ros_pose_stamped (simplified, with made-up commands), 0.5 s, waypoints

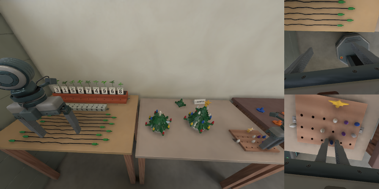R 336 -795 776, 0 0 -100, -16 -99 0, 22. L 416 300 1014, 0 0 -100, 0 -100 0, 128. Base. Camera 140 -12 1372, 81 -10 -58, -12 -99 0
right_pose: {position: {x: 0.3361, y: -0.7955, z: 0.7757}, orientation: {x: -0.997, y: 0.079, z: 0.000, w: 0.000}}
right_gripper: {position: 0.0216}
left_pose: {position: {x: 0.4160, y: 0.3000, z: 1.0143}, orientation: {x: -1.000, y: -0.001, z: 0.001, w: 0.001}}
left_gripper: {position: 0.1280}
base: {forward: 0.0000, left: 0.0000, turn_left: 0.000}

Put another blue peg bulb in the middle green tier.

right_pose: {position: {x: 0.3361, y: -0.7950, z: 0.7752}, orientation: {x: -0.997, y: 0.083, z: 0.001, w: 0.000}}
right_gripper: {position: 0.0106}
base: {forward: 0.0000, left: 0.0001, turn_left: 0.000}
